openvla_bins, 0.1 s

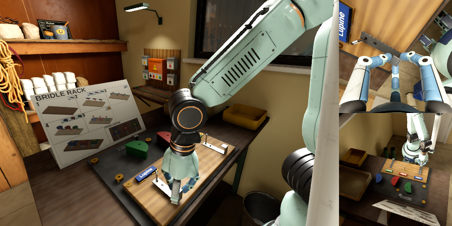R 22 218 438, -5 90 44, 73 34 -59, 23, tips 0 -18 145, 18 10 145, -18 10 146. Base. Camera 446, 0 -91 -41

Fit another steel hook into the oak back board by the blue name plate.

128 130 129 130 127 129 15 128 128 128 128 128 128 128 128 128 128 128 128
